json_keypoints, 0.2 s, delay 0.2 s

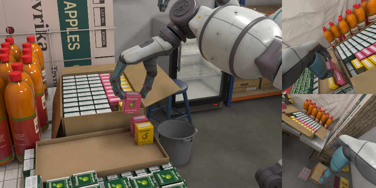R 452 -560 426, 0 0 -100, 100 0 0, 119, tips 21 -14 152, 30 130 154, 6 130 155. L 814 33 287, 16 0 -99, -99 -1 -16, 42, tips 21 -27 153, 34 -89 154, 9 -89 154. Base. Camera 992 775 622, -24 -88 -41, -96 26 0
{"right": {"points": [451.9, -559.7, 546.3, 382.2, -559.8, 426.4, 521.2, -559.8, 426.2], "thumb": [21.3, -13.6, 151.9], "index": [29.9, 129.6, 153.6], "middle": [5.8, 130.3, 154.5]}, "left": {"points": [795.7, 33.2, 405.2, 783.7, 32.7, 281.8, 845.2, 33.5, 291.6], "thumb": [21.4, -26.6, 153.1], "index": [33.9, -89.2, 154.1], "middle": [9.0, -89.3, 154.0]}, "base": [0.0, 0.0, 0.000]}

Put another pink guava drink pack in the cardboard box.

{"right": {"points": [451.4, -559.4, 547.1, 382.0, -559.3, 427.1, 521.0, -559.3, 427.1], "thumb": [21.2, -13.5, 151.9]}, "left": {"points": [804.8, -49.5, 402.7, 814.3, -49.7, 280.8, 859.9, -50.3, 293.5], "thumb": [21.6, -35.5, 151.1], "index": [33.5, -84.9, 153.4], "middle": [8.8, -85.0, 153.1]}, "base": [-0.1, 0.0, 0.000]}
